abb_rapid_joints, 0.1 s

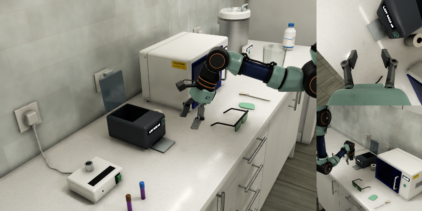R joints -20 -6 112 9 -84 139, 353 166 111, 30 27 -92, 86 -49 14, 66. Torso joints 498. Base. Camera -112 968 649, 53 -71 -46, -82 -57 -5
MoveAbsJ [-20.1,-5.9,112.3,8.6,-84.3,138.9], vmax, fine, tool0;
g_MoveTo 66.0;
Set_torso [497.9];
Set_base [0.0,0.0,0.0];

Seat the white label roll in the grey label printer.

MoveAbsJ [-13.4,-4.6,110.8,10.2,-82.0,141.0], vmax, fine, tool0;
